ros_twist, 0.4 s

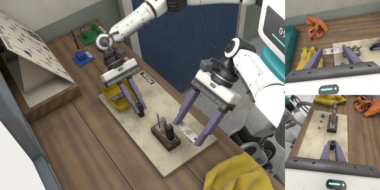R 566 -129 54, -21 66 -72, 95 30 0, 18. L 468 90 153, 66 22 -72, 32 -95 0, 82. Camera 635 570 876, -8 -67 -73, -95 27 -14

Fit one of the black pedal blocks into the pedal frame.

right_twist: {linear: {x: -0.002, y: 0.004, z: 0.068}, angular: {x: 0.00, y: 0.00, z: 0.00}}
right_gripper: {position: 0.000}
left_twist: {linear: {x: 0.000, y: 0.000, z: 0.000}, angular: {x: 0.00, y: 0.00, z: 0.00}}
left_gripper: {position: 0.072}
